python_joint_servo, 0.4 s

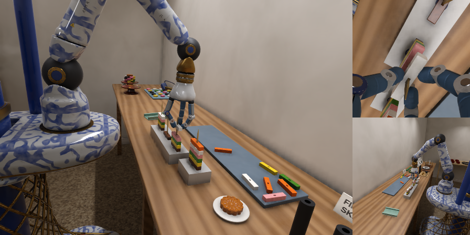R joints 11 18 -3 119 1 46 -14, 423 -85 134, -5 1 -100, 100 1 -5, 19, tips 0 -18 146, 15 8 145, -15 8 146. Torso joints 527. Base. Camera 168 -730 383, 34 89 -31, 94 -33 7
arm.servo_j([0.184, 0.311, -0.048, 2.080, 0.013, 0.798, -0.248])
arm.gripper.move(0.019)
arm.move_thumb(0.000, -0.018, 0.146)
arm.move_index(0.015, 0.008, 0.145)
arm.move_middle(-0.015, 0.008, 0.146)
torso.move(0.527)
base.move(0.000, 0.000, 0.000)

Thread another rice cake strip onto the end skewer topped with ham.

arm.servo_j([0.187, 0.359, -0.046, 2.103, 0.017, 0.725, -0.252])
arm.gripper.move(0.004)
arm.move_thumb(0.000, -0.015, 0.145)
arm.move_index(0.014, 0.006, 0.145)
arm.move_middle(-0.013, 0.006, 0.145)
